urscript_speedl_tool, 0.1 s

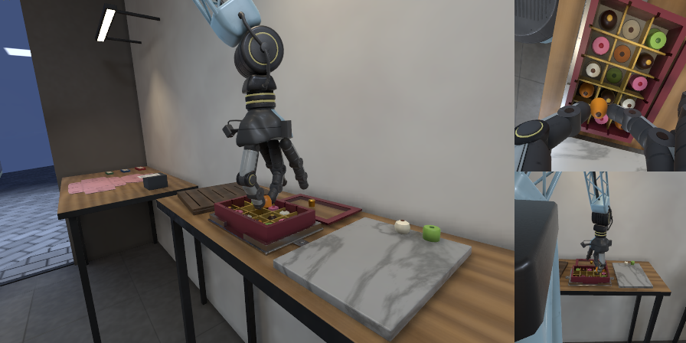R 11 147 519, 1 100 1, 62 -1 78, 20, tips 0 -25 176, 30 111 168, 0 18 178, -30 109 169. Camera 232, -1 18 98, 100 6 0

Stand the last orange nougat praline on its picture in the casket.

speedl(in_tool([0.161, 0.067, 0.009, 0.00, 0.00, 0.00]), a=5)
rq_move(247)
set_thumb([0.000, 0.000, 0.000])
set_index([0.000, 0.000, 0.000])
set_middle([0.000, 0.000, 0.000])
set_ring([0.000, 0.000, 0.000])
